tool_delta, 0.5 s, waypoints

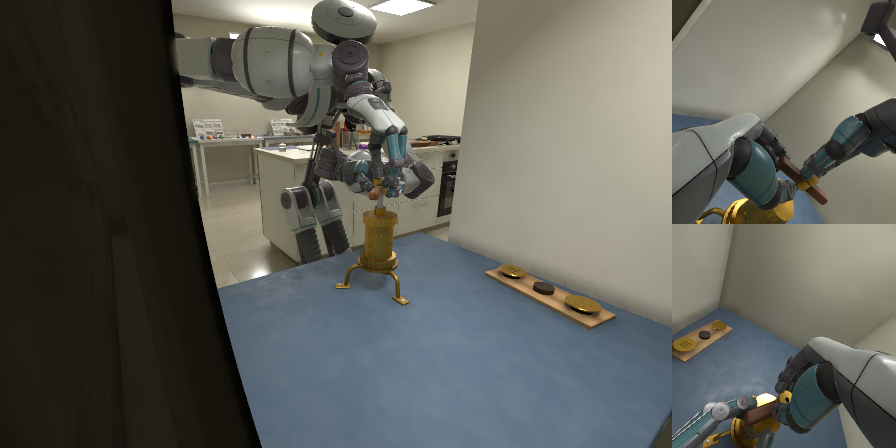R 104 131 701, 1 100 0, 44 -1 -90, 19, tips 23 38 153, 33 71 153, 11 82 156. L 103 166 752, 1 18 -98, -100 0 -1, 27, tips 22 -36 153, 30 -86 155, 6 -81 154. Base. Camera 398, 0 33 95, 100 -1 0

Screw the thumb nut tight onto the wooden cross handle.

R496500499501499501501t500499500i500501500m500501500 L500505499500500500513t500512500i499502497m500489500 B500500500
